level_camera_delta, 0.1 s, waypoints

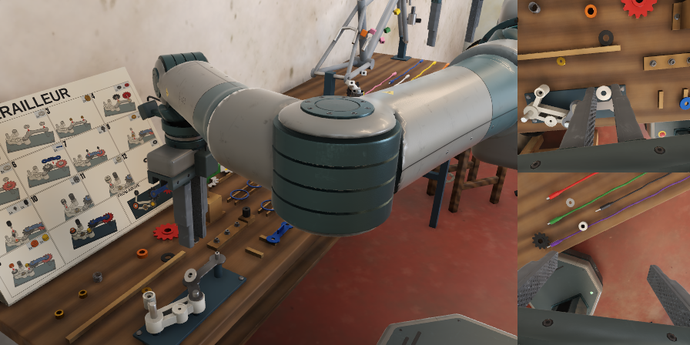R 556 314 1434, 0 100 0, 93 0 37, 128. L -108 457 660, -1 100 0, 51 1 86, 21. Base. Camera 1323, 0 46 89, 100 0 0

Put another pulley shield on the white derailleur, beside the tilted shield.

R500501501 L533505494500498499499 B500500500
